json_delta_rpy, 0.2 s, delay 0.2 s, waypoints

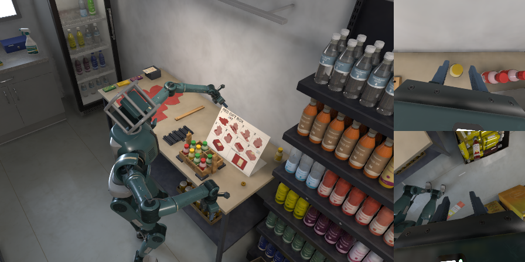R 440 -358 1023, 0 0 -100, 40 -92 0, 48. L 603 628 1004, 55 26 -79, 43 -90 0, 48. Base. Camera 333 -1236 2331, 3 76 -65, 100 -1 3

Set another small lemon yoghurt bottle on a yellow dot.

{"right": {"position": {"x": 0.1, "y": 0.1, "z": -0.1}, "rotation": {"roll": -0.3, "pitch": -0.1, "yaw": 0.4}}, "left": {"position": {"x": 2.4, "y": 0.8, "z": -36.7}, "rotation": {"roll": -0.1, "pitch": 0.2, "yaw": -0.3}}, "base": {"forward": -0.1, "left": 0.2, "turn_left": 0.0}}
